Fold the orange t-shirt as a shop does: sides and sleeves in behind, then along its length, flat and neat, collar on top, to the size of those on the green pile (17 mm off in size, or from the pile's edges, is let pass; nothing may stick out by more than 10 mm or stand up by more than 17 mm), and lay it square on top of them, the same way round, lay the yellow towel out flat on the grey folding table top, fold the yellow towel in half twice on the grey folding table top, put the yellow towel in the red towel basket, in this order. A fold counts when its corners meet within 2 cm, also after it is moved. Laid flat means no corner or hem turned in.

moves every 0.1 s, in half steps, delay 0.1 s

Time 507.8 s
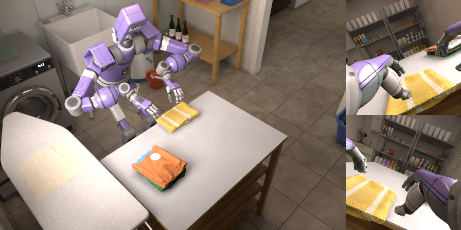C542 R464797582550585486560454434055t515513625i521584626m504582626r488584622e353777581 L492797611511586450441546566054t515487625i521417625m504418626r487417622e524773705

R503510515481500479500t500497500m500501500 L503508513477500484500i500500501e493526531
R499510520478498479500 L499510517477500481500i500498500e493530533
R499508520478498479500 L500510518477500481500i500499500e490528531
R501510521478498479500 L499512517477502481500e490526531
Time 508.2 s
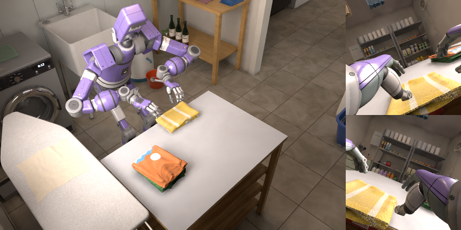C542 R465799585563573474552436443056t515511625i521583626m504583626r488584622e351784585 L493799613521574436448564557057t515489625i521417625m504417626r487417622e523779712

R500510518478498479500 L500510516477502481500
R500512518478498479500 L503510515477500481500
R500510518478498479500e495528522 L503510515477500481500
R502510517480498481500 L502510517478500482500
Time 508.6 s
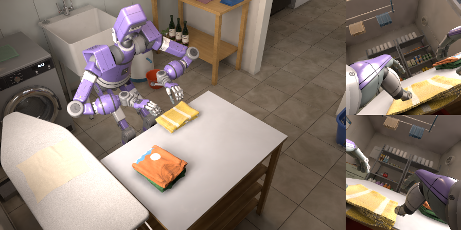C542 R466801589574558465541420456057t515511625i521583626m504583626r488584622e348791591 L493800617530558424459580544057t515489625i521417626m504417626r487417622e521785719

R500512518480498481500 L499512517478500482500
R494516523483498483500 L491516521481502485500
R486520527489500488500 L485520524488500490500e491514511
R483520527492500491500 L484522526491500492500
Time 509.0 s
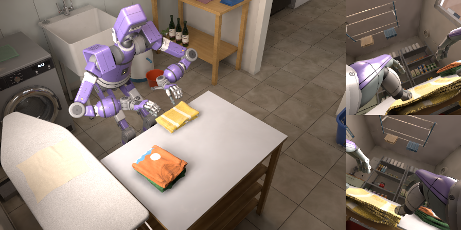C542 R465803594581542459531410468057t515511625i521583626m504583626r488584622e348797596 L492803621535542417470590533057t515489625i521417626m504417626r487417622e518789723

R483522527491500492500 L481522526491500492500
R484522526491500492500 L484522526492500491500
R484524526490500490500 L484522526492500491500
R484524526490500490500 L484522526491500492500
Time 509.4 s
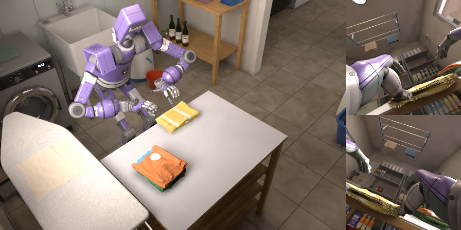C542 R461808600583534456525407474057t515511625i521583626m504583626r488584622e346800601 L489808626538534414476593526057t515489625i521417626m504417626r487417622e515793726

R485524524491500492500 L484524523491500492500
R493522515494500495500 L491524514492500494500
R500524503 L502524501
R504526495498500499500 L505526497498500499500e499506489
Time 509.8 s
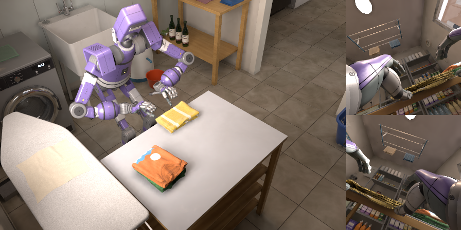C542 R459812604585527454520404479057t515511625i521583626m504583626r488584622e345804604 L486812630539527412480596521057t515489625i521417626m504417626r487417622e513796727

R505526497498500499500 L505526497498500499500
R505524497497500497500 L505524497498500496500
R505522497 L505522497
R504514498 L504514498
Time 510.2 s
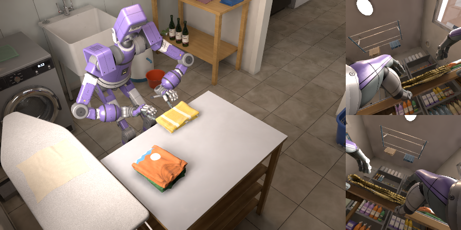C542 R460817603585525454518404481057t515511625i521583626m504583626r488584622e347806605 L487817630540525412482596519057t515489625i521417626m504417626r487417622e512798725

hold
hold
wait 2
R505500494t500505500i500496500m500495500r500495500 L506500492t500495500i500505500m500505500r500505500
R511500486 L513500487
